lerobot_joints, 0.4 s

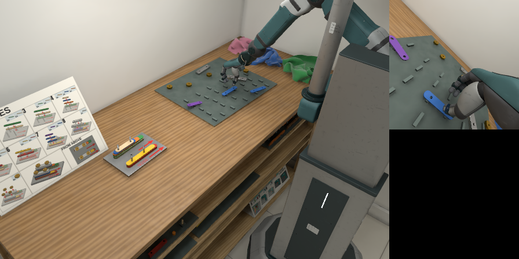R joints -85 53 95 -5 -3, 103 623 65, 3 0 -100, 5 100 0, 28, tips 15 25 124, 23 68 125, 7 69 126. Torso joints 720. Base. Camera -1078 -138 924, 60 49 -64, 65 -76 3
{"j1.pos": -84.8, "j2.pos": 53.2, "j3.pos": 95.3, "j4.pos": -5.5, "j5.pos": -2.6, "grip.pos": 30, "thumb_x.pos": 15.0, "thumb_y.pos": 25.1, "thumb_z.pos": 124.3, "index_x.pos": 23.4, "index_y.pos": 68.4, "index_z.pos": 125.4, "middle_x.pos": 6.7, "middle_y.pos": 68.6, "middle_z.pos": 125.6, "t1.pos": 719.6, "forward.pos": 0.0, "left.pos": 0.0, "turn_left.pos": 0.0}

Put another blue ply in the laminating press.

{"j1.pos": -84.5, "j2.pos": 57.2, "j3.pos": 95.2, "j4.pos": -9.4, "j5.pos": -2.8, "grip.pos": 30, "thumb_x.pos": 15.2, "thumb_y.pos": 24.8, "thumb_z.pos": 124.3, "index_x.pos": 23.4, "index_y.pos": 68.6, "index_z.pos": 125.5, "middle_x.pos": 6.6, "middle_y.pos": 68.8, "middle_z.pos": 125.7, "t1.pos": 719.6, "forward.pos": 0.0, "left.pos": 0.0, "turn_left.pos": 0.0}
